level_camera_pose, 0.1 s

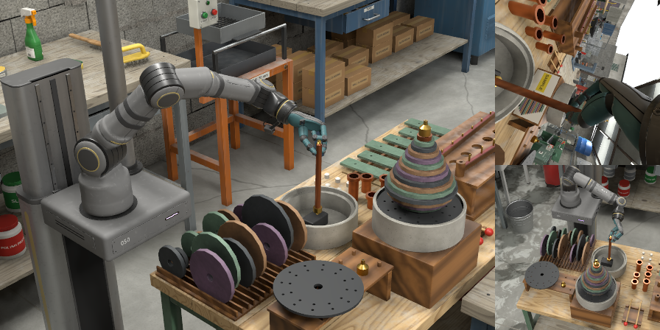R 146 861 1685, 20 53 -82, 98 -6 19, 4, tips 13 27 104, 14 48 105, 6 38 52. Base. Camera 1089, -2 47 88, 100 4 0
R537715671520553418598494519004t500500500i500500500m500500500 B500500500

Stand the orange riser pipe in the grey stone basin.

R536716671520553418598494519000t502518493i503482492
